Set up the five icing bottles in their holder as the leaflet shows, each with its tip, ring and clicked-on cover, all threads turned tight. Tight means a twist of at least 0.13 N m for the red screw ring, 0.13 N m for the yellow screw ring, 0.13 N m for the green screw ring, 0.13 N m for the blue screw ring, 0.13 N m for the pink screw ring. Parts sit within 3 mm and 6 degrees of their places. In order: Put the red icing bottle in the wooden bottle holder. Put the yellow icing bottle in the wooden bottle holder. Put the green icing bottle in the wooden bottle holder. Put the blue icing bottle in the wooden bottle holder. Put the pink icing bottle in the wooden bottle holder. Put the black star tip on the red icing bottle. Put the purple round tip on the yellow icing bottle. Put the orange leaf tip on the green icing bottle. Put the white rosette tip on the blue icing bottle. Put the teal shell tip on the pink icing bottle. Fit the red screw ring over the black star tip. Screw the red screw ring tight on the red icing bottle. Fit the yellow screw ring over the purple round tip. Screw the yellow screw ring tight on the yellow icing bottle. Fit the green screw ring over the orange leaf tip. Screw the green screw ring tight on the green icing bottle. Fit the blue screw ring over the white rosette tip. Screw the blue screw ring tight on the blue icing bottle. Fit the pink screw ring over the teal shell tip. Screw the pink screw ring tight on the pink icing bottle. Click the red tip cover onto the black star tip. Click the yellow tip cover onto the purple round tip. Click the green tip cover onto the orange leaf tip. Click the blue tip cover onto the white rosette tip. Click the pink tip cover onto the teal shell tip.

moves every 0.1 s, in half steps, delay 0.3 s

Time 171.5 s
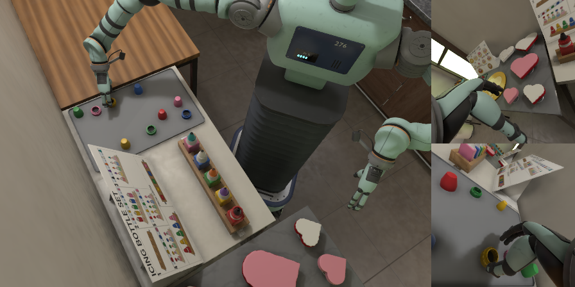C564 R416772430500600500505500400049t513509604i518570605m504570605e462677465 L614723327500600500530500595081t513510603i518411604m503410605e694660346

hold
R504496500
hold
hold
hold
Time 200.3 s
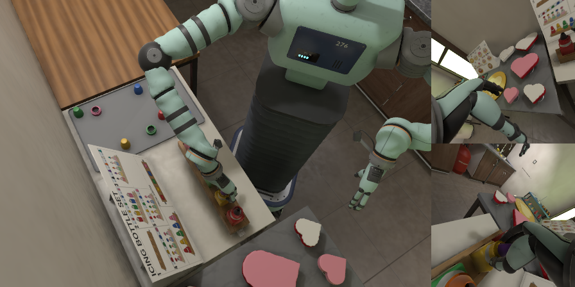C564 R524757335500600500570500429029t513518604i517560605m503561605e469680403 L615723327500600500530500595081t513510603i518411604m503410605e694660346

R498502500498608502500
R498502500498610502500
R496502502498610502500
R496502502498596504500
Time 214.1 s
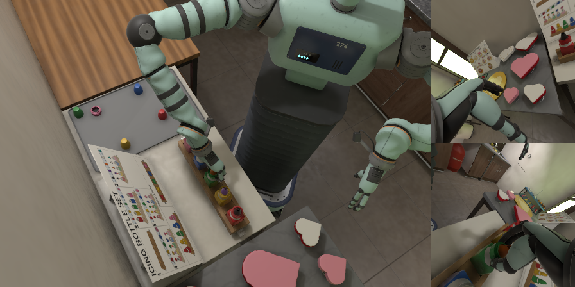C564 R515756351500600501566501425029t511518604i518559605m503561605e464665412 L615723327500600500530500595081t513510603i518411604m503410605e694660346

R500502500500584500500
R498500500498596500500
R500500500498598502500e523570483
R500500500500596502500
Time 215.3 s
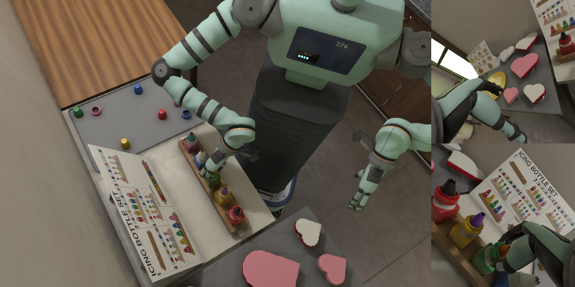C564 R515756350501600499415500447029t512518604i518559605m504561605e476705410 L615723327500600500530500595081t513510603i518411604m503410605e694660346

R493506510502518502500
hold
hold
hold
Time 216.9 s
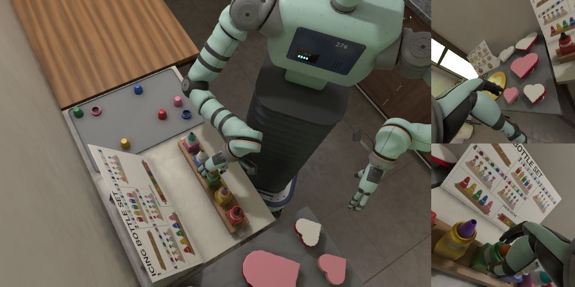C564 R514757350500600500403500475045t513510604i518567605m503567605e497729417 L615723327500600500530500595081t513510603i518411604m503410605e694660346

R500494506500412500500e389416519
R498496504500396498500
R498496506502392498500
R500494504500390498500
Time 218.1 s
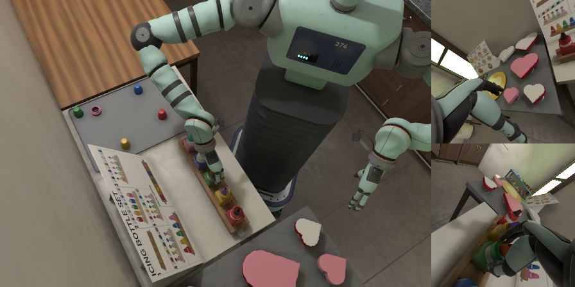C564 R515757352499600501552501415045t513510604i518568605m503568605e462685425 L614723327500600500530500595081t513510603i518411604m503410605e694660346

R502494502500410496500
R502496502502398498500
R502496500502392500500
R500496500500392500500
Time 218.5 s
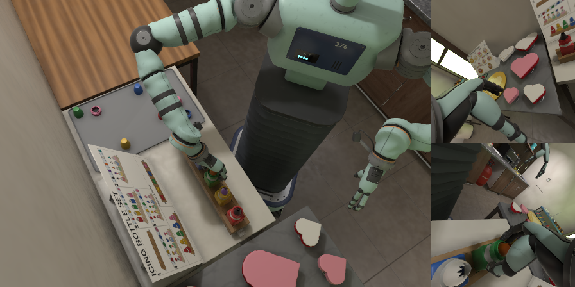C564 R514756351499600500588501453045t513510604i518568605m503568605e463681419 L614723327500600500530500595081t513510603i518411604m503410605e694660346

R500496500500392500500
R502498500502392502500
R502496500502392504500e556492427
R500496500500392504500
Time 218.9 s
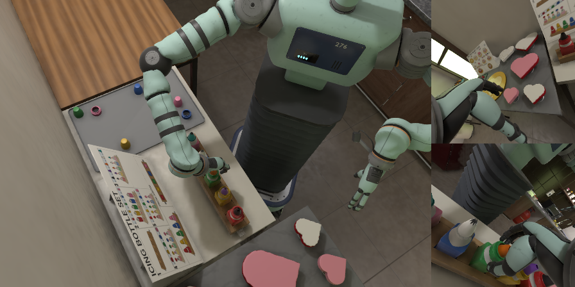C564 R514756351501600499592499540045t513510604i518568605m503568605e470687405 L614723327500600500530500595081t513510603i518411604m503410605e694660346

R500496500500390502500
R500498500500390502500e542492457
R500498500498392504500
R500498502498392504500
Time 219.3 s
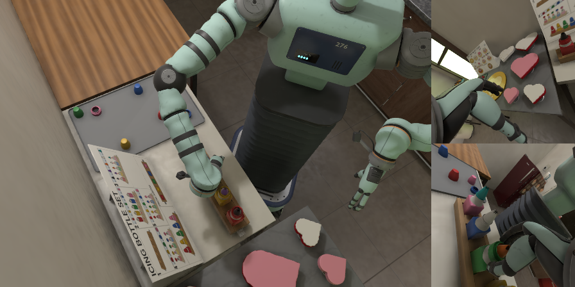C564 R514756351501600500532500595045t513510604i518568605m503568605e481687390 L614723327500600500530500595081t513510603i518411604m503410605e694660346

R500498502500392502500
R500496500500396502500
R500496502498430502500
R500498502498474502500
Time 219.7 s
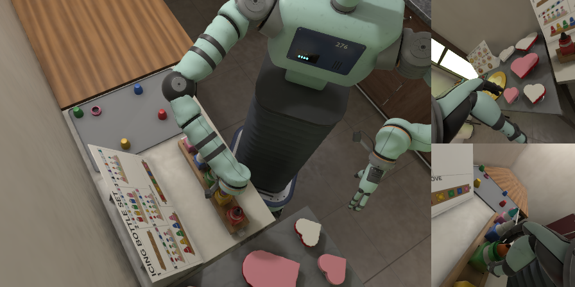C564 R514756351501600500451500587045t513510604i518568605m503568605e487686384 L615723327500600500530500595081t513510603i518411604m503410605e694660346

hold
R500498502500500500500
hold
hold
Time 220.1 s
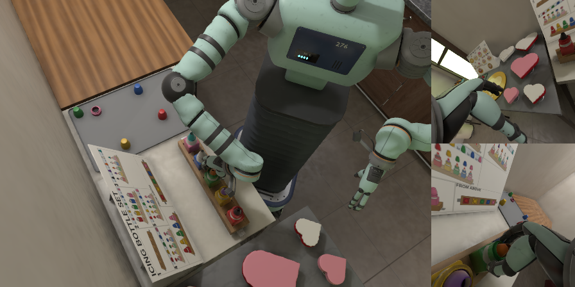C564 R514756351500600500420500560045t513510604i518568605m503568605e486688386 L615723327500600500530500595081t513510603i518411604m503410605e694660346

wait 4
R498498502
hold
R498498502
hold
hold
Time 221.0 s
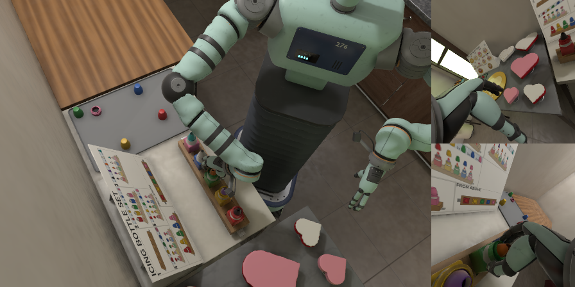C564 R514756351500600500420500560045t513510604i518568605m503568605e486688386 L615723327500600500530500595081t513510603i518411604m503410605e694660346

Rt500503500i500498500m500499500
Rt500508500i500493500m500493500
Rt500513500i500488500m500488500
Rt500502500i500499500m500499500
Rt500509498i500496499m500500499
Rt501520495i500489497m500497498
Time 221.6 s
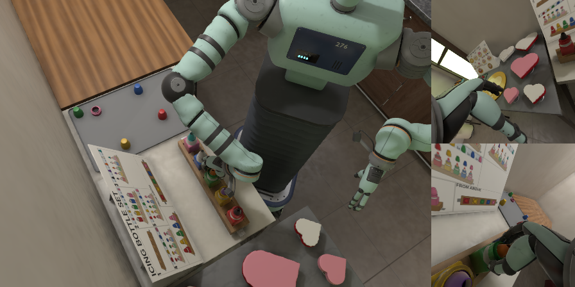C564 R514756350500600500420500560037t513514604i518564605m503564605e486688386 L615723327500600500530500595081t513510603i518411604m503410605e694660346

R498496502500502500500t502528492i499483496m501492498
R498498502500538500500t503525492i499483495
R498500502500582500500t503527491i499480494m500490497
R498500502500602500500t504527491m500490497
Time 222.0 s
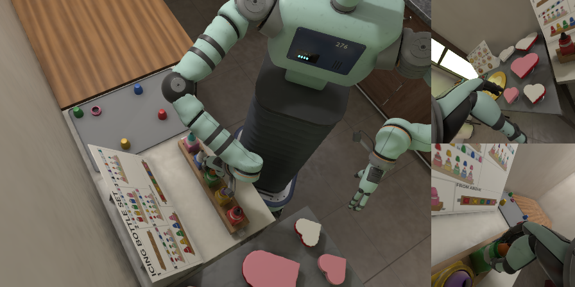C564 R514756350500600500420500560031t512518604i518562605m503562604e486688386 L615723327500600500530500595081t513510603i518411604m503410605e694660346

R498500504500606500500
R498500504500608500500
R498500506500608498500
R500500506500608498500
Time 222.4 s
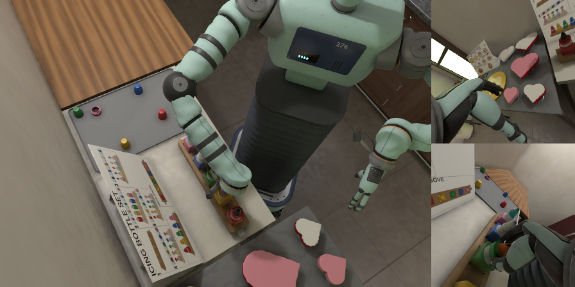C564 R514756350499600500469500595030t512518604i518561605m503561604e487685384 L615723327500600500530500595081t513510603i518411604m503410605e694660346

R500500504500608500500
R500500504500608500500
R500500504498610498500
R500500504498610498500
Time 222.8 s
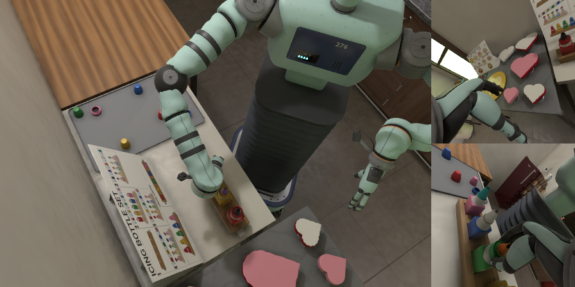C564 R514757351500600500549500587030t513518604i518561605m503561604e481685389 L614723327500600500530500595081t513510603i518411604m503410605e694660346

R500500504500608498500
R500500502500608498500e460486573
R500500502498608500500
R500500502498598500500
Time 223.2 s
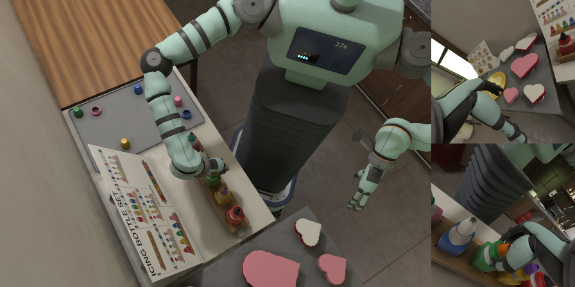C564 R514757351499600500597501522030t513518604i518561605m503561604e471686403 L614723327500600500530500595081t513510603i518411604m503410605e694660346

R500500502498582498500
R500502502498576498500
R502502504500574498500e494516530
R502500504500574498500e499562548
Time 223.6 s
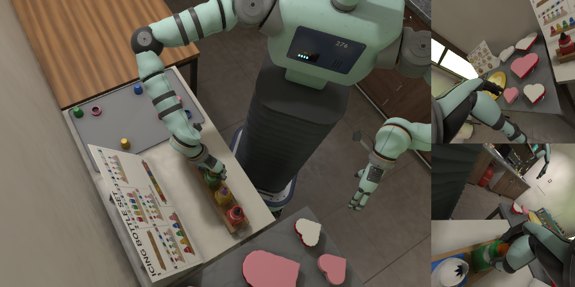C564 R514757351499600501586501448030t513518604i518561605m503561604e463681417 L615723327500600500530500595081t513510603i518411604m503410605e694660346

R500500502498580500500t504529490i499481495m500492498
R500502502498592502500
R500500500498604502500
R500500500498610502500
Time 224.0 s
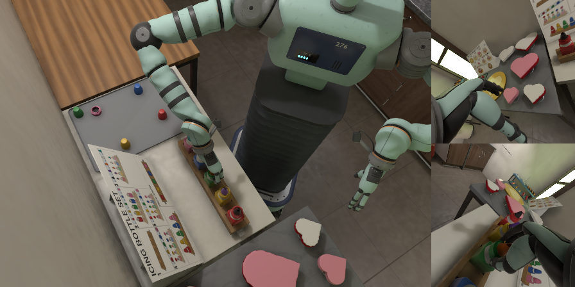C564 R515757351501600501544501410030t513518604i518561605m503560604e462684424 L614723327500600500530500595081t513510603i518411604m503410605e694660346

R498500500498610502500
R498500500498610502500
R500500500500610504500
R500500500500604504500
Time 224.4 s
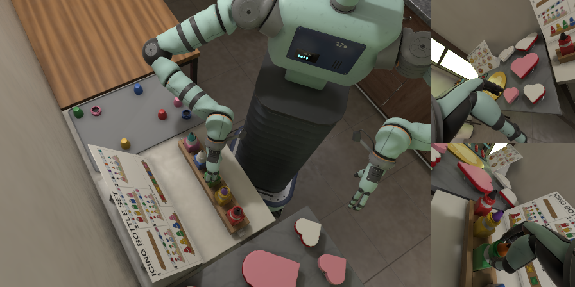C564 R515757351501600501467501405030t514519604i517561605m503560604e468702426 L615723327500600500530500595081t513510603i518411604m503410605e694660346

R500500500500594504500e668620494
R500500502500560504500
R500502506500524504500
hold
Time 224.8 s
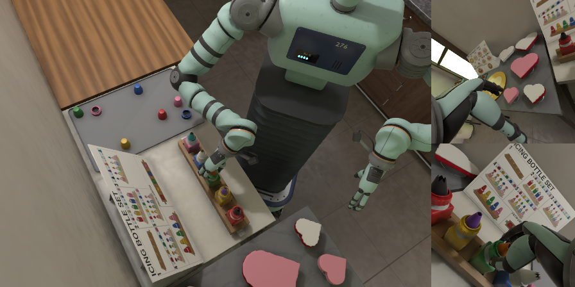C564 R514757350501600499409501458030t514518604i517561605m502560605e488724420 L614723327500600500530500595081t513510603i518411604m503410605e694660346

R496500502500500502500t502528490m501492498
R496500502t501523493i500484496m501494499
Rt500509498i500494499m500498499
Rt500499500i500501500m499500500
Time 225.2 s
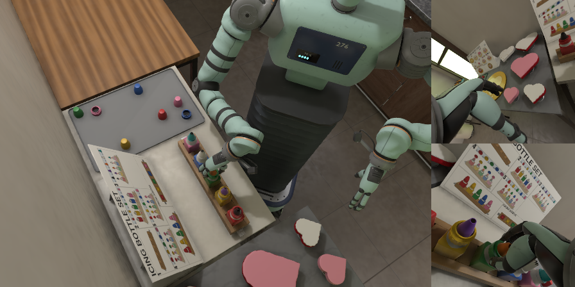C564 R515757350500600500403500476030t514518604i517561605m502560605e506735421 L615723327500600500530500595081t513510603i518411604m503410605e694660346

Rt500499500m500501500
Rt500499500i500502500m500502500
Rt500499500i500503500m500503500
Rt500495500i500505500m500505500
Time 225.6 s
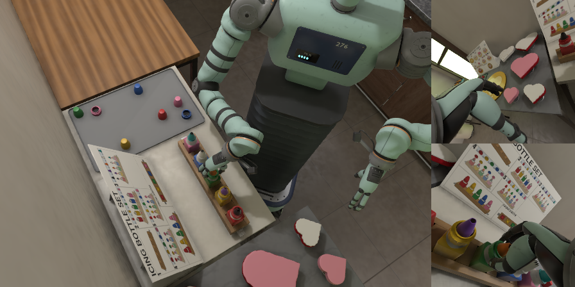C564 R514757350500600500403500475033t514516604i517562605m502561605e506735421 L615723327500600500530500595081t513510603i518411604m503410605e694660346

Rt500493500i500505500m501505500
Ri500503500
Rt499498500
R500496502500496500500t499501500
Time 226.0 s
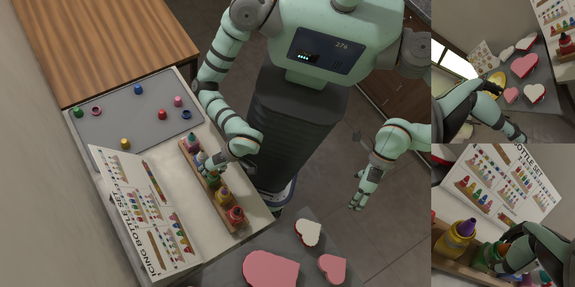C564 R514757350500600500403500475040t513513604i517566605m502565605e506735421 L614723327500600500530500595081t513510603i518411604m503410605e694660346

R502496502500462500500e424460503
R502496502500420500500t500501500e356414507
R498496504500400498500
R496496506502396498500
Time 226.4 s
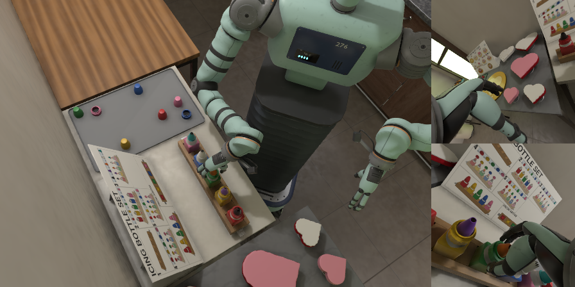C564 R515757350500600500405500470045t513510604i517568605m503568605e505735421 L615723327500600500530500595081t513510603i518411604m503410605e694660346

R498494506502396498500
R500496504500396496500
R502496502500396496500
R502496504500396498500
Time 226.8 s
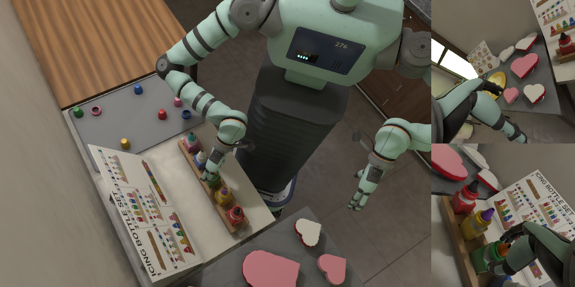C564 R514757351499600500450500414045t513510604i517568605m503568605e477714424 L614723327500600500530500595081t513510603i518411604m503410605e694660346

R500496504500400496500
R498496504502404496500
R496494500500410498500
R494494498500414498500
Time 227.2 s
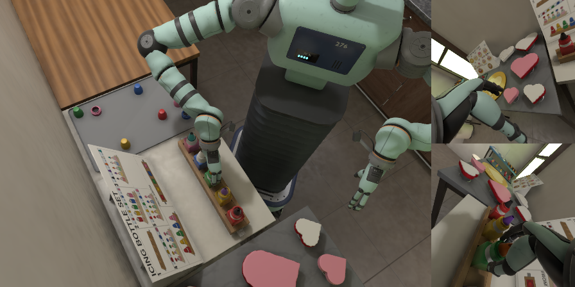C564 R515757351499600501526501403045t513510604i517568605m503568605e465696429 L614723327500600500530500595081t513510603i518411604m503410605e694660346

R496494498500412498500
R502494500500406498500
R504494502500400498500
R502494502502396498500
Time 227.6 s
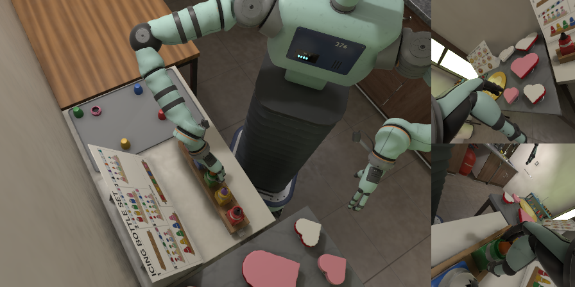C564 R514757351498600501581502442045t513510604i517568605m503568605e462682421 L614723327500600500530500595081t513510603i518411604m503410605e694660346

R502496500502396498500
R502496500500396500500e545504421
R502496500500398500500
R502496500502398502500
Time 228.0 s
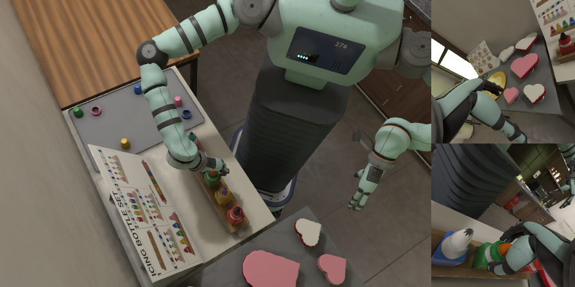C564 R514757351500600500599500514045t513510604i517568605m503568605e467687411 L614723327500600500530500595081t513510603i518411604m503410605e694660346

R502498502500396502500
R500496502500396502500
R500496500500396502500
R502496500500396502500e538488460
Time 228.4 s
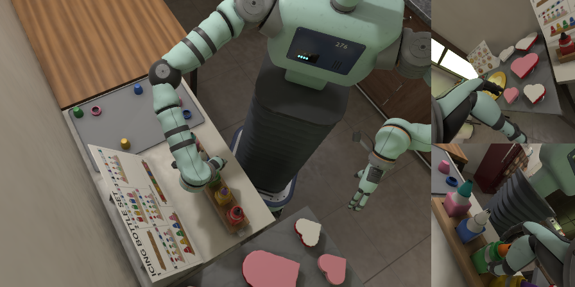C564 R514757351501600500560500580045t513510604i517568605m503568605e477688395 L614723327500600500530500595081t513510603i518411604m503410605e694660346

R502496500500396502500
R500498502500398502500
R500498502500398502500
R500498502500396502500
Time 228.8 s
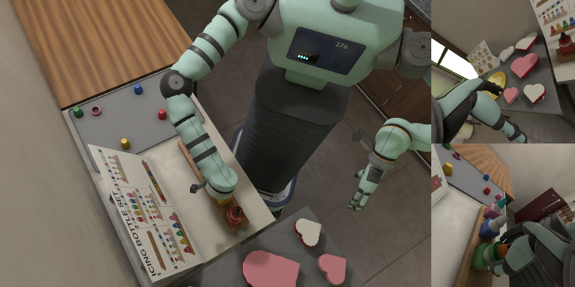C564 R514757351500600500486500599045t513510604i517568605m503568605e485686386 L614723327500600500530500595081t513510603i518411604m503410605e694660346

R502498502500414500500
R502496502500456500500
Re500496498
hold
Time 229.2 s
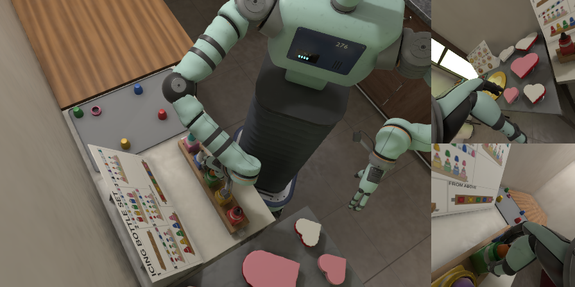C564 R514757350500600500421500561045t513510604i517568605m503568605e487688385 L615723327500600500530500595081t513510603i518411604m503410605e694660346

R500498502500500500500
R500498502
hold
hold
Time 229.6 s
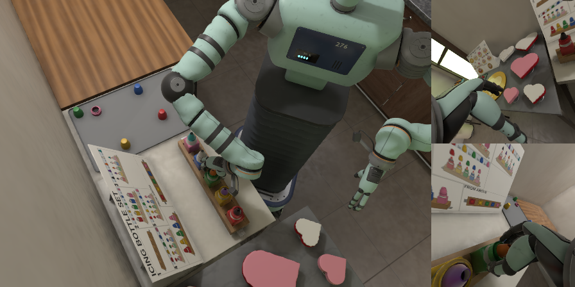C564 R514757350500600500414500551045t513510604i517568605m503568605e486688386 L614723327500600500530500595081t513510603i518411604m503410605e694660346

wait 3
Rt500505500i500496500m500496500
Rt500510500i500490500m500491500
Rt500512500i500488500m500489500
Rt500506499i500497499m500499500
Rt501515496i500492498m500498499
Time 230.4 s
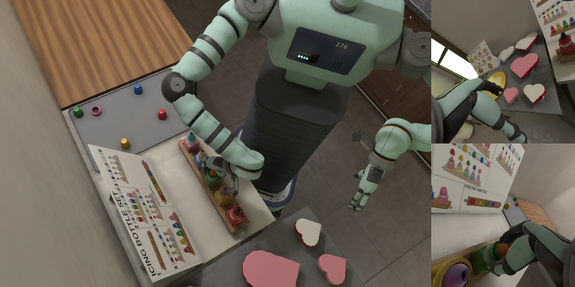C564 R514757350500600500414500551041t513512604i517566605m503565605e486688386 L615723327500600500530500595081t513510603i518411604m503410605e694660346

Rt502526492i500486496m500494498
R498498502500516500500t502527491i500483495m500491497
R498498502500558500500t503527491i499480495m501488497
R498500504500592500500t503527491
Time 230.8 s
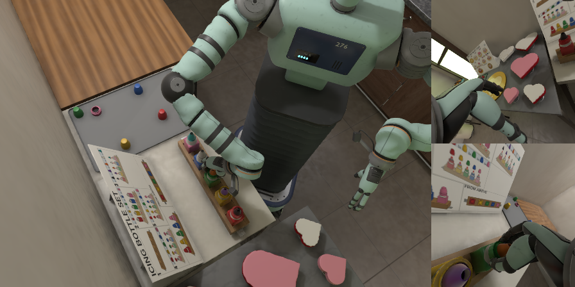C564 R514757350500600500414500551031t513518604i518562605m503562605e486688386 L614723327500600500530500595081t513510603i518411604m503410605e694660346

R498502504500602500500
R498502504500602500500t503529490
R498502504500604500500
R500502504500604500500
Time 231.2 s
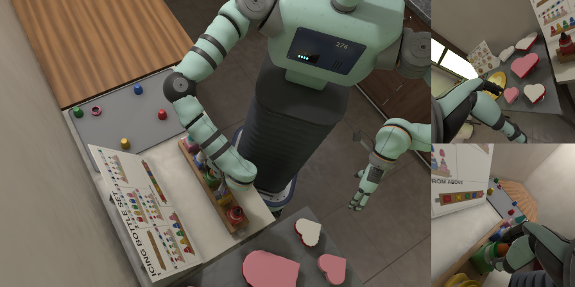C564 R514757350500600500449500586029t513518604i518560605m504561605e487686384 L615723327500600500530500595081t513510603i518411604m503410605e694660346

R500502504498604498500
R500502504498604498500
R500502504500604498500
R500502504500604500500
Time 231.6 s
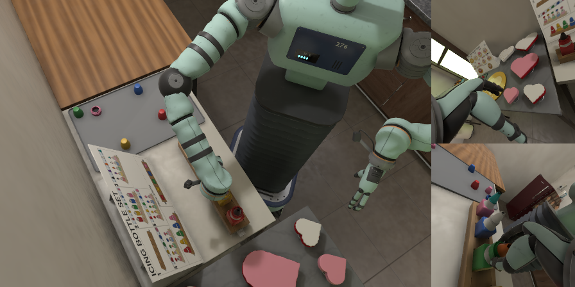C564 R514757351499600500526500597029t513518604i518560605m504561605e485684386 L614723327500600500530500595081t513510603i518411604m503410605e694660346

R500502502500604500500
R500502502498604498500
R500502504498604500500e456490575
R500502504498604500500
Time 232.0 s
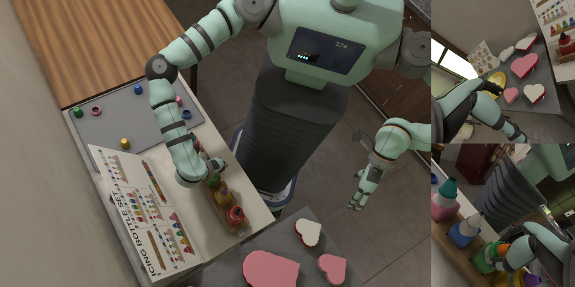C564 R514757351499600501587500549029t513518604i518560605m504561605e474685397 L614723327500600500530500595081t513510603i518411604m503410605e694660346

R498504502498604500500
R498504502498600500500e478460535
R498502502498586500500
R502502504498574498500e494510528
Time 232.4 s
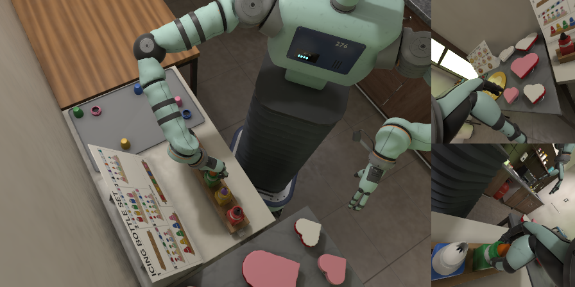C564 R514757351499600501596501471029t513518604i518560605m504561605e465683413 L614723327500600500530500595081t513510603i518411604m503410605e694660346

R504504504500576498500e497566554
R500504504500590500500
R498504502498602502500
R498502500496606502500
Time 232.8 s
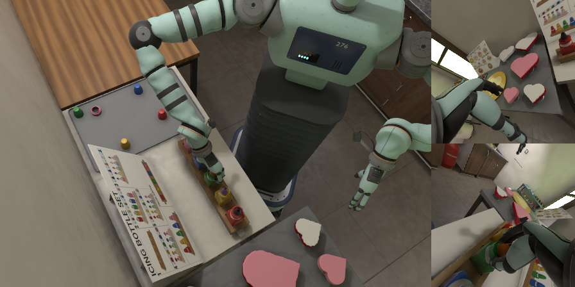C564 R515757351500600501559501419029t512518604i518560605m504561605e462678420 L615723326500600500530500595081t513510603i518411604m503410605e694660346

R498502500498606502500
R498502500498606504500
R498502502500598504500
R498502502500582504500
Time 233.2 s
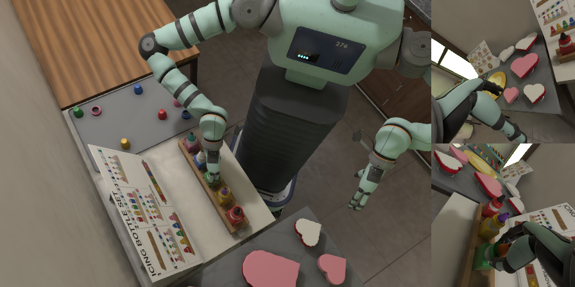C564 R515757351502600501486501401029t513518604i518560605m504561605e465697427 L615723327500600500530500595081t513510603i518411604m503410605e694660346

R498502502500564504500t505529490i499482494
R496502504500550502500
R496502504500536502500e540534492
R496502504500518502500t509529490i498484495m499488496
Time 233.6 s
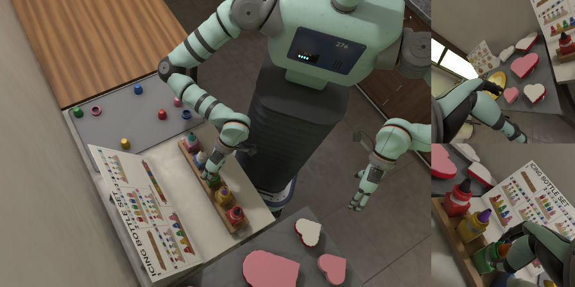C564 R515757350501600500431501427029t511518604i518559605m504561605e478715422 L615723327500600500530500595081t513510603i518411604m503410605e694660346

R496502504500506502500
Rt511529490
hold
hold
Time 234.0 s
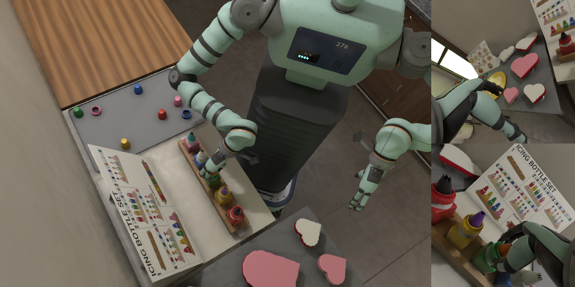C564 R515758350500600500414500448029t509518604i519559605m504561605e486722419 L615723327500600500530500595081t513510603i518411604m503410605e694660346

Rt506517496i499490498m500494498
Rt500502500i500499500m500499500
Rt500499500i500501500m500501500
Rt500499500i499502500m500502500
R498500504t501499500i499502500m500503500
Rt500498500i500502500m500503500
Rt501492500i500508500m500507500
Rt502491500i499509500m501507500
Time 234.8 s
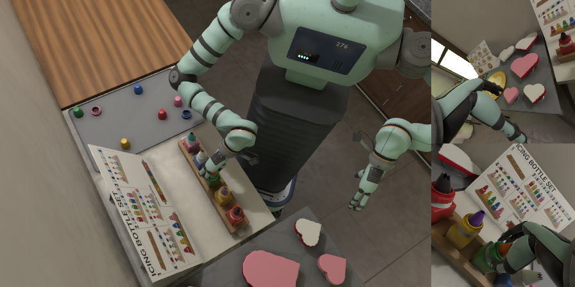C564 R515758350500600500414500449033t509516604i519561605m503562605e487723420 L615723327500600500530500595081t513510603i518411604m503410605e694660346

Rt503495500i499506500m501504500
Rt502499500i499501500
R500484502
R500456502t501501500
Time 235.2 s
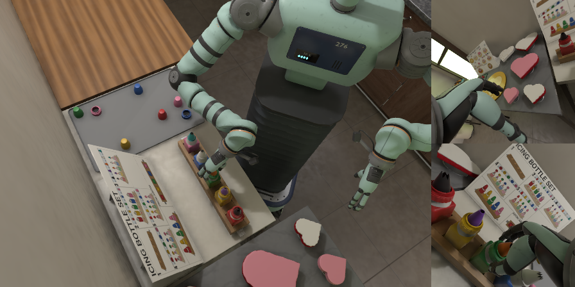C564 R514758350500600500414500449046t510509604i519568605m503569605e487723420 L614723327500600500530500595081t513510603i518411604m503410605e694660346

R496438500
R488436495500498500500e501496488
R471450486500492500500e477474487
R448472473500488500500e452454495
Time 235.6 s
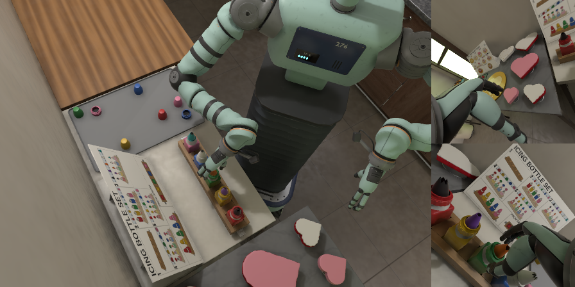C564 R514754350500600500414500449049t512508604i518570605m504570605e488724419 L614723327500600500530500595081t513510603i518411604m503410605e694660346

R426494466500484500500
R412508467500480500500
R404516478498478500500
R406518498498478500500
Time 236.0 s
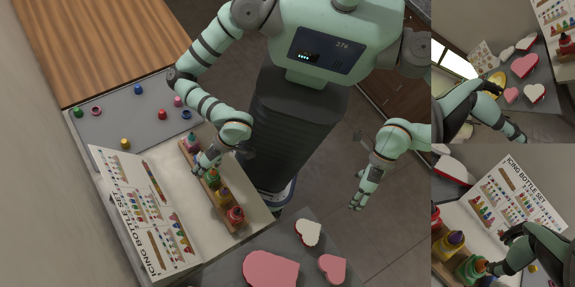C564 R508744347500600500417500444048t513509604i518570605m504570605e483719418 L615723327500600500530500595081t513510603i518411604m503410605e694660346

R415520525498478500500
R433522554498480500500
R455522579498480500500
R478522594498478500500
